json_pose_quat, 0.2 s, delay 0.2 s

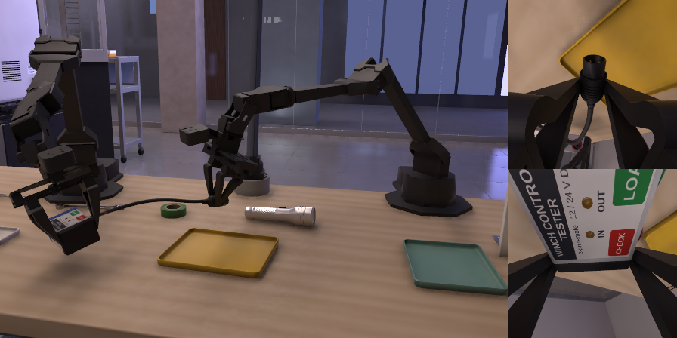R 529 -264 81, 15 42 -90, -67 71 22, 65. L 368 -45 96, 10 -29 -95, 80 59 -9, 23. Camera 1285 108 395, -97 -8 -25, -8 100 1
{"right": {"position": [0.529, -0.264, 0.081], "rotation": [0.145, -0.339, 0.913, 0.174], "gripper": 0.065}, "left": {"position": [0.368, -0.045, 0.096], "rotation": [0.112, 0.438, 0.886, -0.108], "gripper": 0.023}}

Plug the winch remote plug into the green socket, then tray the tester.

{"right": {"position": [0.501, -0.249, 0.118], "rotation": [0.135, -0.258, 0.914, 0.284], "gripper": 0.059}, "left": {"position": [0.364, -0.048, 0.168], "rotation": [0.190, 0.460, 0.842, -0.207], "gripper": 0.013}}
